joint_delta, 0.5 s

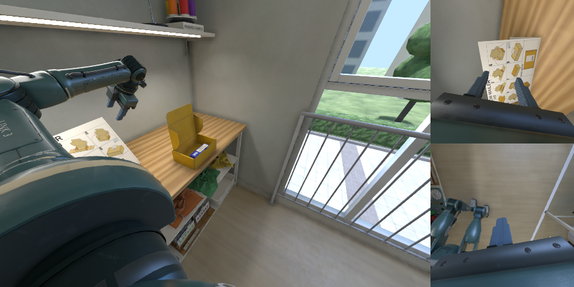R joints 81 69 -78 125 90 -96 30, 361 -279 959, -2 0 -100, 42 -91 0, 0. L joints 37 111 -35 87 64 -105 -11, 214 738 1119, -35 57 -74, 7 -77 -63, 57. Torso joints 382. Base. Head 44 33. Camera 93 62 1330, 60 58 -55, 69 -72 0

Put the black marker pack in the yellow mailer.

R499501499498499502497501 L498498505502498496501500 B456529601
